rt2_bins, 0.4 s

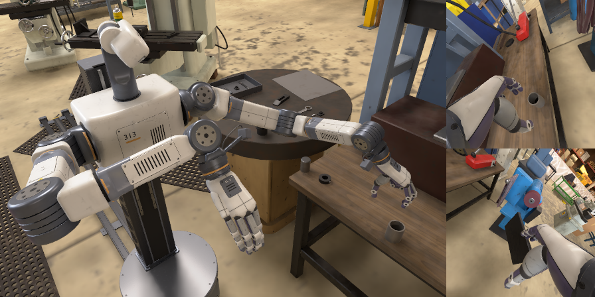R 540 27 350, 0 0 -100, 100 0 0, 96, tips 15 -12 123, 21 106 124, 4 106 125, -13 107 122, -28 104 102. L 619 546 163, -1 -1 -100, -90 -43 1, 70, tips 15 -5 124, 24 -90 125, 6 -90 125, -10 -40 66, -21 -39 59. Base. Camera 938 -272 937, -67 45 -59, 59 80 -6

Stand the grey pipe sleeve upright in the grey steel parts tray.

0 128 128 128 128 128 128 0 128 128 128 128 128 128 128 128 128 128 128 128 128 128 128 154 137 89 128 129 140 70 128 128 128 128 128 128 128 128 128 128 128 128 128 128 128 128 128 128
